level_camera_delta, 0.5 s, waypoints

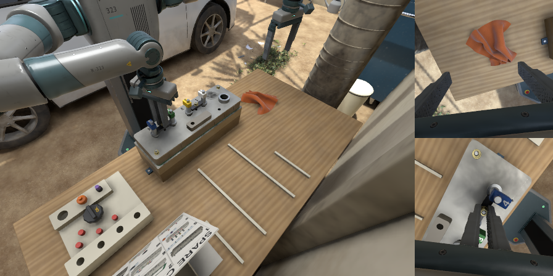R -149 504 458, 0 100 0, -92 0 40, 12. L 315 442 829, 0 100 0, -83 0 -56, 128. Base. Camera 1482, 1 79 61, 100 -1 0

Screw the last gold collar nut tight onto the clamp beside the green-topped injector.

R500500500500500500515 L500500500 B500500500
